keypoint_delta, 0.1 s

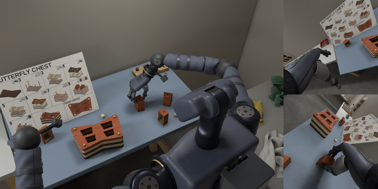R -5 1076 1051, 1 100 0, -90 1 -43, 29, tips 15 24 124, 24 68 125, 6 69 125, -10 42 56, -22 42 51. L -376 895 613, 0 100 0, 66 1 -75, 96, tips 15 13 123, 24 -105 124, 6 -106 126, -10 -40 66, -21 -39 59. Base. Camera 1147, 1 71 71, 100 -1 0

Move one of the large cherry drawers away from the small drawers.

R500499500487501493514501506t500509498i499495499m500496499r500500500l500500500 L500500500t500500500i500500501m500500500r500500499l500500500 B500500500
